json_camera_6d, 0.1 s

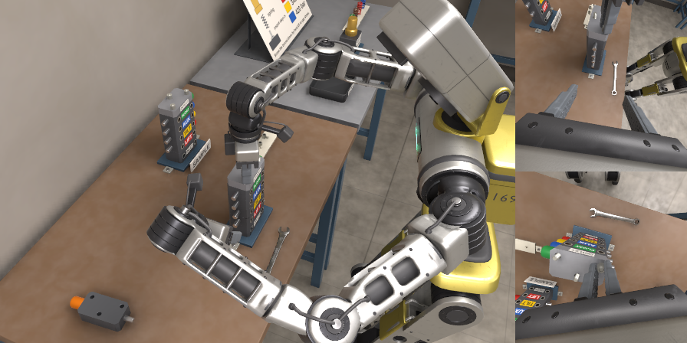R -26 9 1130, -1 72 70, 8 69 -72, 12. L -82 116 996, 26 11 96, 92 28 -28, 79. Base. Camera 1856, 0 -72 -69
{"right": {"position": [-0.026, 0.009, 1.130], "rotation": [0.996, -0.055, 0.064, 0.084, 0.694, -0.715], "gripper": 0.012}, "left": {"position": [-0.082, 0.116, 0.996], "rotation": [0.301, -0.953, 0.030, 0.917, 0.281, -0.284], "gripper": 0.079}, "base": [0.000, 0.000, 0.000]}

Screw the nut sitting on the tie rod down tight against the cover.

{"right": {"position": [-0.026, 0.009, 1.130], "rotation": [0.919, 0.277, -0.280, -0.394, 0.639, -0.661], "gripper": 0.000}, "left": {"position": [-0.082, 0.116, 0.996], "rotation": [0.301, -0.953, 0.028, 0.917, 0.281, -0.284], "gripper": 0.079}, "base": [0.000, 0.000, 0.000]}
